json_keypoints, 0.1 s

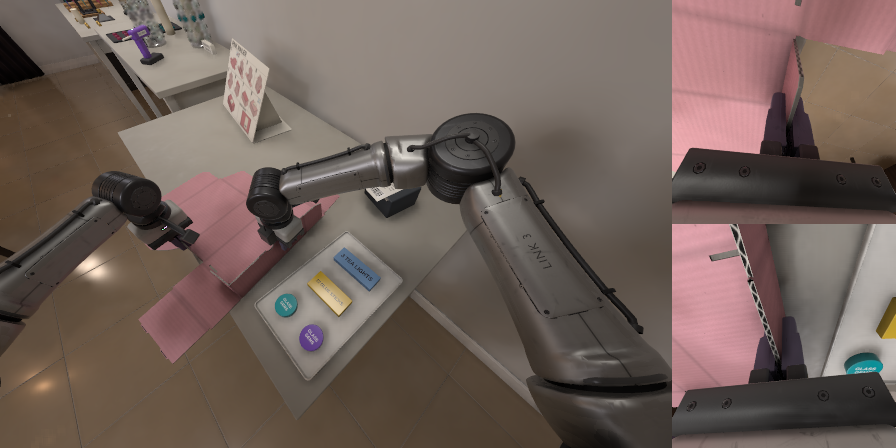R 543 -19 49, 1 0 -100, -86 -52 -1, 3. L 639 222 51, 0 0 -100, -51 86 0, 3. Base. Head -22 55. Camera 227 -27 531, 54 -22 -81, -37 -93 0
{"right": {"points": [542.6, -20.0, 169.1, 553.1, -13.6, 49.1, 533.7, -25.3, 49.0]}, "left": {"points": [638.9, 222.7, 170.7, 633.0, 232.2, 50.7, 644.8, 212.6, 50.7]}, "base": [0.0, 0.0, 0.000], "head": [-0.384, 0.953]}

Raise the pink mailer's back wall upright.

{"right": {"points": [542.6, -19.6, 168.1, 551.4, -14.2, 48.1, 534.3, -24.6, 48.0]}, "left": {"points": [635.0, 220.8, 174.2, 629.5, 229.3, 54.2, 640.2, 211.4, 54.2]}}
